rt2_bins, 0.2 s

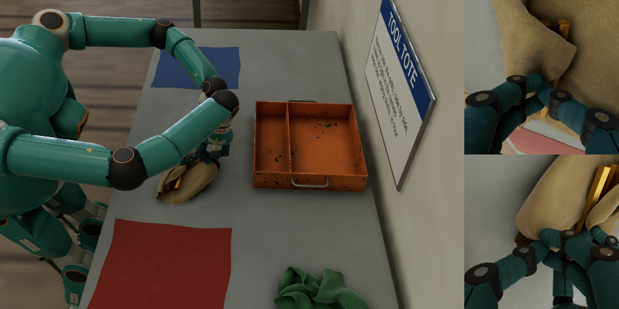R 534 -20 86, -19 16 -97, -98 -3 19, 0, tips 0 -2 144, 12 6 146, -12 7 146. L 455 14 39, -38 -38 -85, 93 -16 -34, 0, tips 0 5 146, 12 -5 148, -12 -4 147. Base. Camera 633 -927 1022, -3 70 -71, 100 4 0

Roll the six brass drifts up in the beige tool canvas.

0 133 126 121 122 124 128 254 128 128 128 128 128 128 128 128 128 128 128 128 128 128 128 255 128 130 129 128 126 129 128 126 129 128 128 128
